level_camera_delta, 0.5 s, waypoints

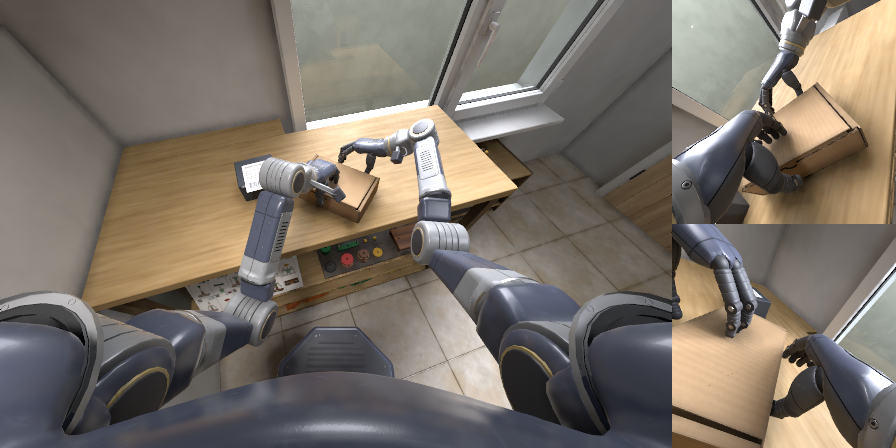R 53 532 543, -40 92 -4, -81 -33 49, 73, tips 15 3 125, 21 91 126, 4 91 125, -13 91 121, -27 93 108. L -24 500 424, 7 99 15, -43 17 -89, 69, tips 15 -6 124, 21 -88 126, 4 -90 125, -13 -88 122, -27 -87 110. Base. Head 0 58. Camera 1377, 0 85 53, 100 0 0

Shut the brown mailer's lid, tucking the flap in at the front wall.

R500500500500500500501t500500500i500500500m500499500r500500500l500499500 L497508495501500500499t500500500i500500500m500504500r500499500l499498499 B500500500 E499500
